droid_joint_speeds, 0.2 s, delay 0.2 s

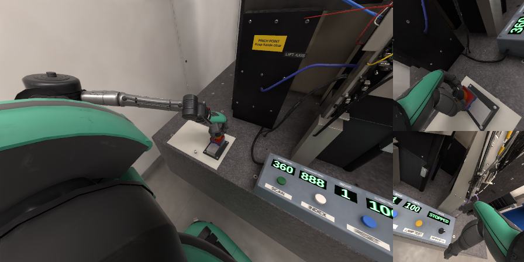R joints 25 120 -17 126 93 -41 36, 455 -360 992, 0 0 -100, 100 0 0, 96, tips 15 -12 123, 21 106 124, 4 106 125, -13 107 122, -28 104 102. L joints 79 90 -94 129 47 -43 45, 434 301 807, 0 1 -100, -98 19 1, 24, tips 16 -27 124, 24 -66 125, 6 -65 125, -9 -40 59, -21 -40 54. Torso joints 210. Base. Head 45 41. Camera 130 60 1258, 42 54 -73, 70 -71 -12

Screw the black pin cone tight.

[-0.02, 0.00, 0.02, 0.00, -0.01, 0.00, 0.01, 0.00, 0.000, 0.000, 0.000, 0.000, 0.000, 0.000, 0.000, 0.000, 0.000, 0.000, 0.000, 0.000, 0.000, 0.000, 0.000, -0.01, -0.17, 0.12, -0.50, 1.81, -0.17, -2.66, 0.91, 0.000, 0.000, 0.000, 0.000, 0.000, 0.000, 0.000, 0.000, 0.000, -0.005, -0.003, -0.002, -0.002, -0.004, -0.005, 0.000, 0.000, 0.000, 0.00, 0.00, 0.00]
